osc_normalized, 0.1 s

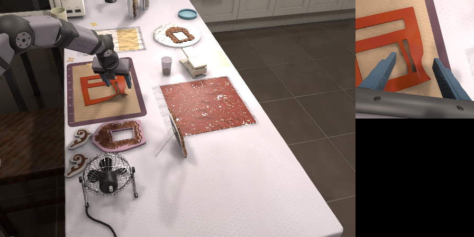R 505 -462 43, 42 -15 -90, -35 -94 0, 76. Camera -541 -407 830, 70 -21 -69, -25 -97 3

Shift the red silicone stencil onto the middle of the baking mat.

[-0.046, 0.015, 0.066, 0.000, 0.000, 0.000, -0.19]
